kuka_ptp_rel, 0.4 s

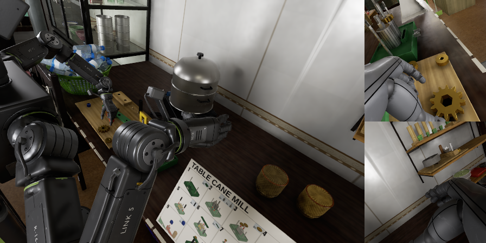R joints 136 124 -81 136 81 -67 92, 340 -441 496, 81 48 -33, 53 -84 10, 81, tips 13 -10 103, 18 89 104, 3 90 105, -11 90 102, -24 88 86. L joints 100 42 -140 88 -22 48 98, 436 187 64, -33 -2 -94, -6 100 0, 42, tips 13 -2 104, 12 -77 106, 5 -37 62, -8 -34 55, -18 -33 50. Torso joints 684. Base. Camera -3 -618 752, 66 46 -59, 65 -75 14

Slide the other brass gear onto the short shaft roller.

R: PTP_REL {A1 0.00, A2 0.20, A3 -0.12, A4 0.09, A5 -0.02, A6 0.13, A7 -0.10}
L: PTP_REL {A1 -7.50, A2 1.70, A3 5.95, A4 -1.22, A5 -6.29, A6 -1.04, A7 1.59}
L: GRIP(41.9)
SET_torso({t1 1.0})
